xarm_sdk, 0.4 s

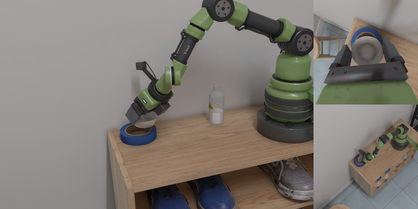R 423 -109 709, 36 -56 -74, -84 -54 0, 82. Camera 624 791 1119, -24 -89 -39, -96 28 -5
arm.set_servo_cartesian([422.9, -108.6, 708.6, -180.0, -41.9, -57.3])
arm.set_gripper_position(740)

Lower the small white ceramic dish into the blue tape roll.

arm.set_servo_cartesian([436.7, -128.9, 698.2, -180.1, -41.9, -69.4])
arm.set_gripper_position(696)
